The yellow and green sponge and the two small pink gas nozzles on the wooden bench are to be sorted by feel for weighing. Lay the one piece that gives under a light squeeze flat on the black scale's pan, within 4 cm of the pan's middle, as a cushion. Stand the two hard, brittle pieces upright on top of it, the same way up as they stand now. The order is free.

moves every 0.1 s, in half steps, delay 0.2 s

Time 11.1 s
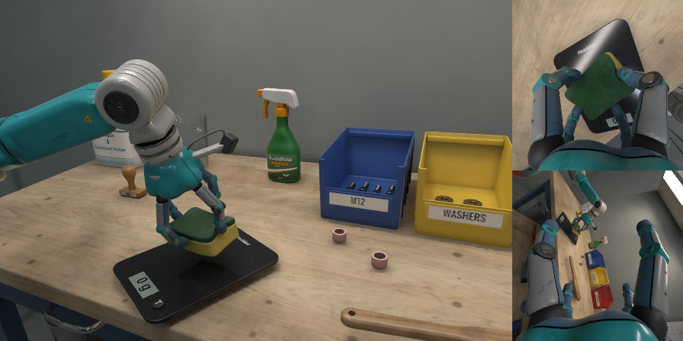C521 R524516244460507592584462539127t500427623i572500623m500572623r428500623e521555143 L473567373523595522581494442074t500544623i539500623m500457624r460500623e393536372

hold
L501510502497500502500
L502524506495500503500
L503532508493502504500
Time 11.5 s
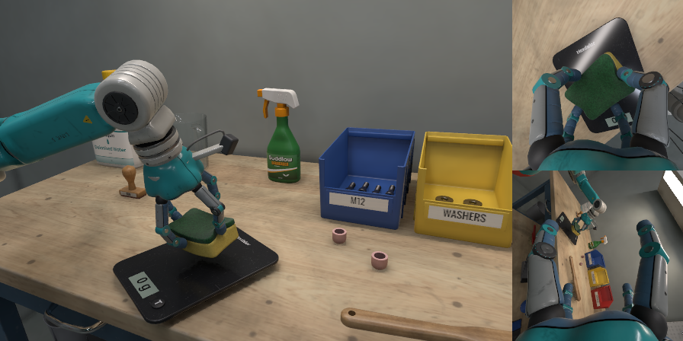C521 R524516244460507592584462539127t500427623i572500623m500572623r428500623e521555143 L473568373522595521581494442074t500544623i539500623m500457624r460500623e393536372

L501536504496502505500
L501524502
L500512500t500498500i501500500m500503499
Lt500502501i505500501m500499500r495500501
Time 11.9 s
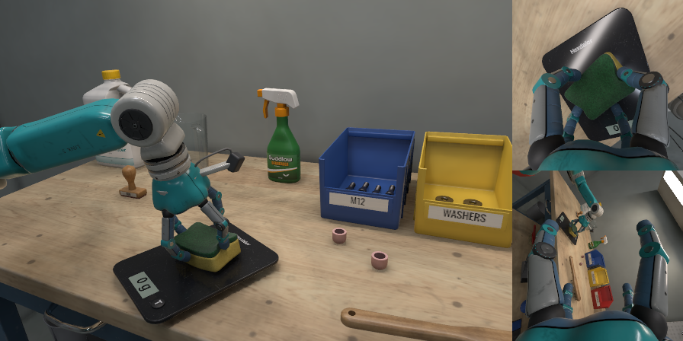C521 R524516244460507592584462539127t500427623i572500623m500572623r428500623e521555143 L474575374519597518581495442074t500544623i539500623m500457624r460500623e393538372

Lt500509501i513500501m500491500r487500501
Lt500513500i518500500m500486500r482500500
Lt500511499i515500499m500487499
Lt500508499m500491499
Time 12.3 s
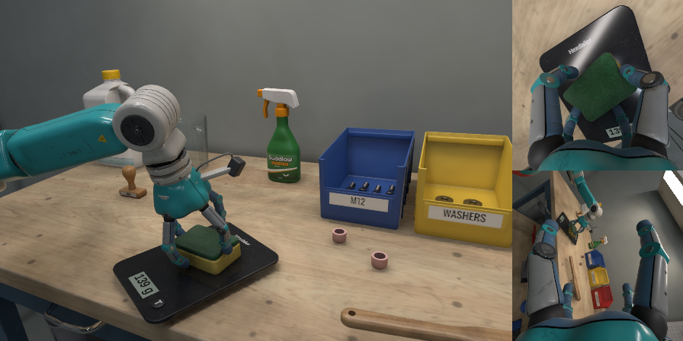C521 R524516244460507592584462539127t500427623i572500623m500572623r428500623e521555143 L474576374519596518581495442086t500551624i547500624m500451624r453500624e393539371

Lt500503499m500496499
Lm500499500
Lt500499500
Lr499500500
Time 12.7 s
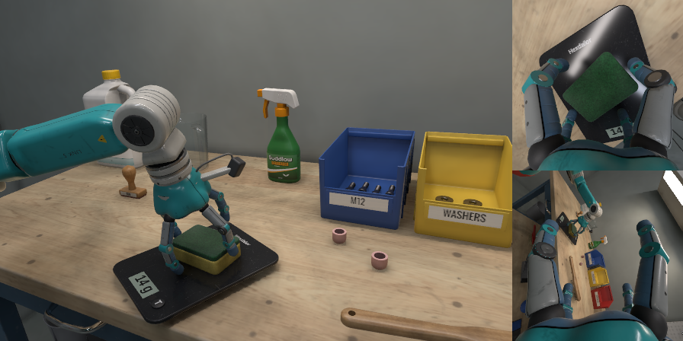C521 R524516244460507592584462539127t500427623i572500623m500572623r428500623e521555143 L474576374519597518581495442105t500560623i558500623m500441623r442500623e393539371

hold
hold
L500494500
L500486500
L500468500500498500500
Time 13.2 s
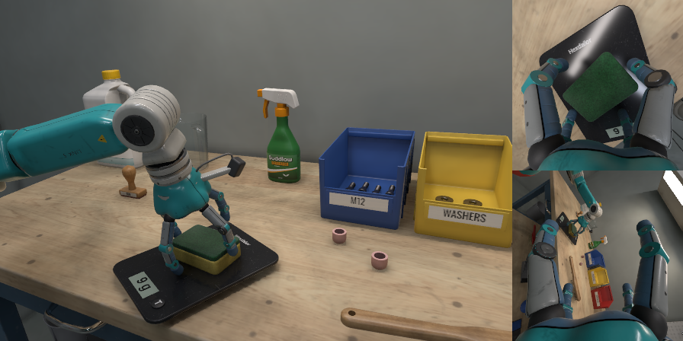C521 R524516244460507592584462539127t500427623i572500623m500572623r428500623e521555143 L474576374519596518581495442105t500559623i558500623m500441623r441500623e393539371

L506452501499496498500t500495500i495500500m500505500r504500500
L535448506497488495500t500488500i487500500m500513500r511500500
L565454512497480492500r511500500e566474524
L588470517496476491500t500492500i488500500m500512500r511500500e581480521
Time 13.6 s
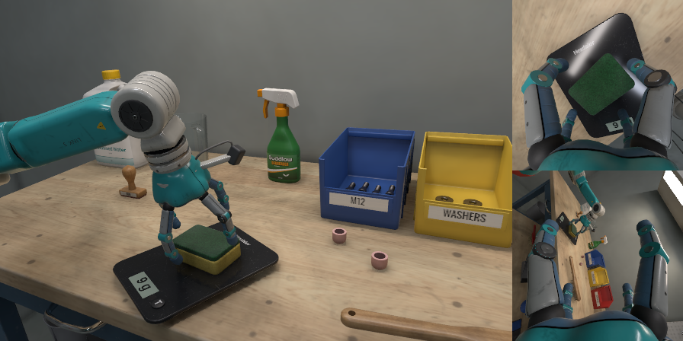C521 R524516244460507592584462539127t500427623i572500623m500572623r428500623e521555143 L475570374519596518582494443103t500558623i558500623m500442623r442500623e395537373

L596486518498474489500t500496500i488500500m500512500r512500500e590504510
L599500519498474489500t500496500i488500500m500512500r512500500e594522498
L600508518497476488500t500495500i495500500m500507500r511500500e592526490
L598516517497476488500t500491500i495500500m500505500r505500500e586526485
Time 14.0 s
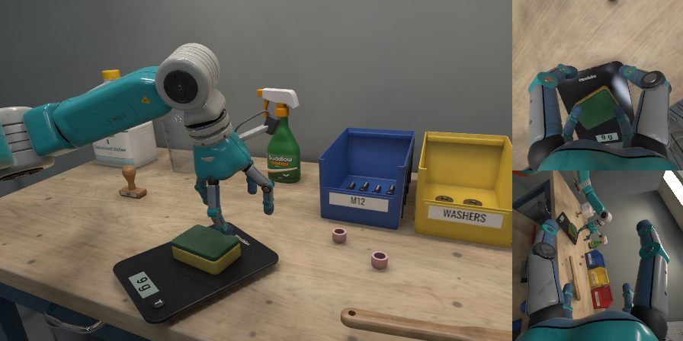C521 R524516244461507592584462539127t500427623i572500623m500572623r428500623e521555143 L490564377522596519589488456079t500547623i545500623m500455623r453500623e412534377

L592524516498476489500t500498500i498500500m500502500e579524479
L581528514498478489500t500496500i491500499m500508499r507500499e568520477
L570528512499480491500t500497500i498500500m500502500r502500500e557518477
L552524509500484493500t500495500
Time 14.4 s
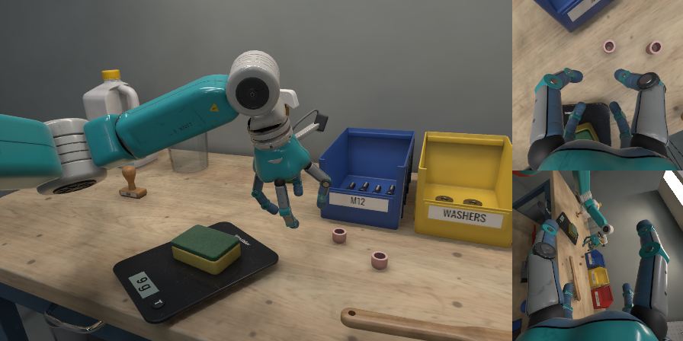C521 R524516244461507592584462539127t500427623i572500623m500572623r428500623e521555143 L514568382526594521595480476062t500539623i536500623m500464623r464500623e431539374

L536516507500490493500t500498500i501500500m500499500r499500500
L518508505t500497500i495500499m500505499r505500499
L506502501501498497500i501500500m500499500r499500500
Lt500496499i496500499m500504499r504500499
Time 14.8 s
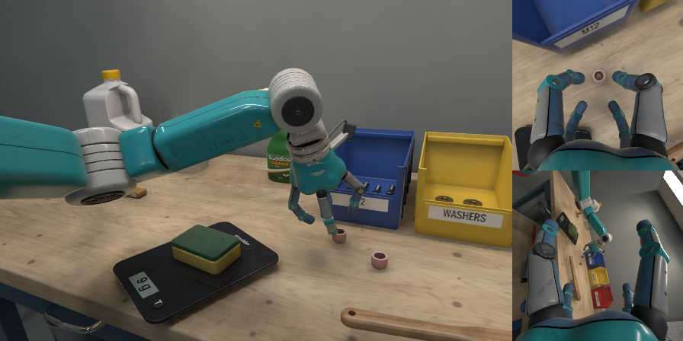C521 R524517244460507592584462539127t500427623i572500623m500572623r428500623e521555143 L526573384528593523596474488056t500536623i533500623m500467623r467500623e442542370

Lt500499500i503500500m500497500r498500500
Lr498500500
Li503500501m500497501
hold
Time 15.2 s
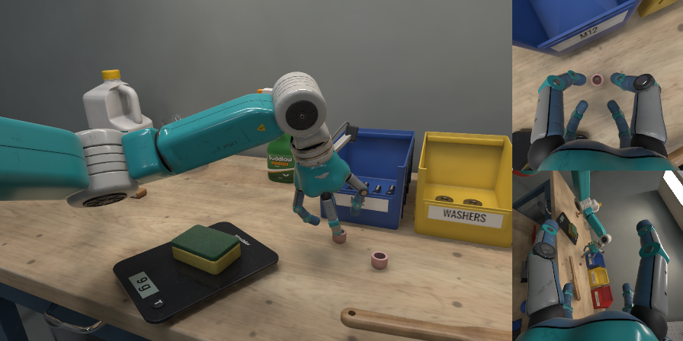C521 R524516244460507592584462539127t500427623i572500623m500572623r428500623e521555143 L527574384529593524596473488051t500533623i531500622m500469622r469500623e442542369

hold
L503504505499500503500t500496500i495500500m500508500r504500500
L508512509498500504500m500505500
L511524510496500505500t500495500i495500500m500505500r504500500
L511532510496500505500t500496500i495500500m500505500r504500500
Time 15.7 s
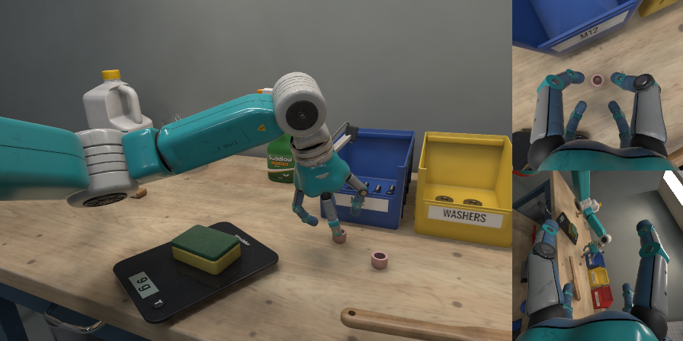C521 R524516244460507592584462539127t500427623i572500623m500572623r428500623e521555143 L528575385528593524596474489052t500533623i533500623m500467623r467500623e443542369

L506530506t500496500i495500500m500505500r504500500
L501522502498500501500t500496500r504500500
L497514499t500499499i498500499m500503499r502500499
Lt500495498i492500497m500508497r507500498
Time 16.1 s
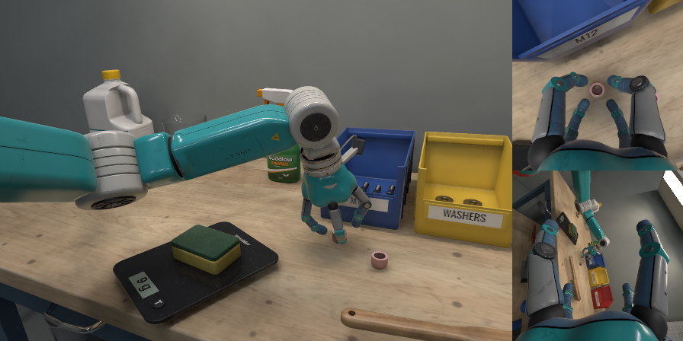C521 R524516244460507592584462539127t500427623i572500623m500572623r428500623e521555143 L530581387525594521597477489040t500527623i527500623m500474623r472500623e446543367

L498500501t500499500i498500500m500502500r501500500
Lt500496500i495500499m500505499r505500499
Lt500497502i497500502m500503502r503500502
Lt500491501i492500501m500503501r509500501
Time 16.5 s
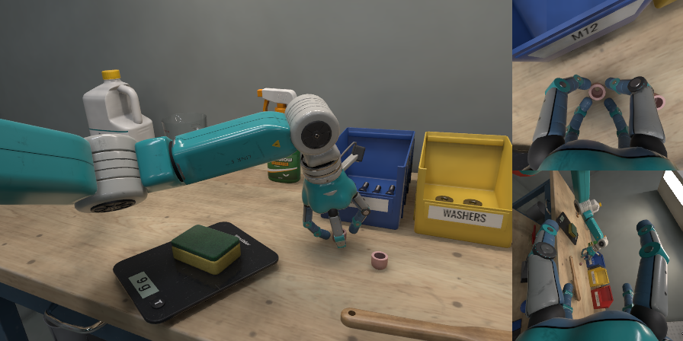C521 R524516244460507592584462539127t500427623i572500623m500572623r428500623e521555143 L530583387525595520597477489030t500523622i521500621m500480622r477500622e446544367

Lt500496501i497500501m500503501r508500501
Lt500495500i495500500m500505500r505500500
L499498498t500497498i496500498m500503498r502500498
Lt500494497i491500496m500507496r506500496
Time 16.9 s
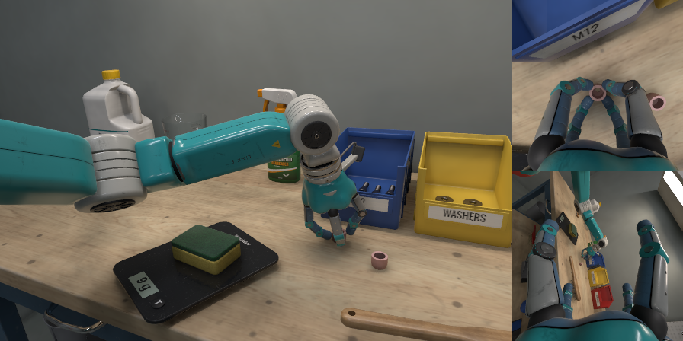C521 R524516244460507592584462539127t500427623i572500623m500572623r428500623e521555143 L530583387525595521597477489023t500518624i518500624m500482623r482500624e446544367

Lt500495497i493500496m500505497r505500497
hold
Li494500497
hold
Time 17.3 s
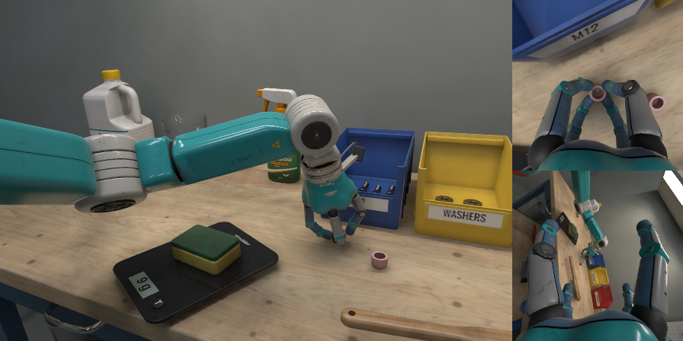C521 R524516244460507592584462539127t500427623i572500623m500572623r428500623e521555143 L530584387525595521597477489021t500517623i517500623m500483623r483500623e446544367

hold
L497492499
L497484499
L498464501500498500500
L497442499
